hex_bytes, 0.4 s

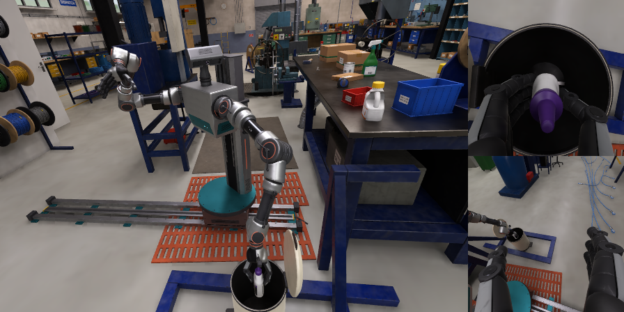R -559 212 1086, 16 56 -81, -98 4 -17, 126, tips 0 -75 145, 23 74 147, 0 74 147, -23 74 147. L 30 963 615, 0 92 -40, -100 0 1, 37, tips 0 27 145, 23 -24 146, 0 -28 147, -23 -25 146. Base. Camera 1327, -4 49 87, 100 8 0

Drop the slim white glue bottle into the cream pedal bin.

80080080080080080000080080080080080080080080080080080080084281A75E800800800A268008518058007A38028007AC8028007AD803800800800
